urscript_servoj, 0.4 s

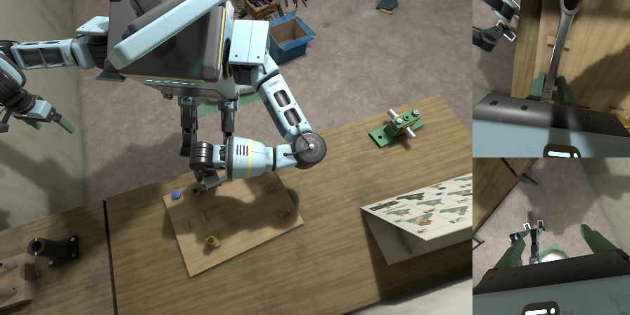R joints 139 77 -80 127 112 -110 54, 353 -355 247, 0 0 -100, 0 -100 0, 110. L joints 101 41 -80 125 78 -96 -156, 397 148 38, 1 0 -100, 85 53 1, 27. Torso joints 386. Base. Camera 705 358 973, -40 -14 -91, -16 98 -8
servoj([2.4204, 1.3441, -1.3976, 2.2110, 1.9578, -1.9240, 0.9458]) # right
rq_move(0) # right
servoj([1.7609, 0.7147, -1.3979, 2.1895, 1.3572, -1.6789, -2.7163]) # left
rq_move(193) # left
set_torso([0.386])
set_base([0.000, 0.000, 0.0000])

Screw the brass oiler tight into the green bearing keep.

servoj([2.4176, 1.3435, -1.3997, 2.2114, 1.9553, -1.9215, 0.9455]) # right
servoj([1.8696, 0.7062, -1.3108, 2.1708, 1.5121, -1.7639, -2.4694]) # left
rq_move(153) # left
set_torso([0.387])
set_base([0.000, 0.000, 0.0003])
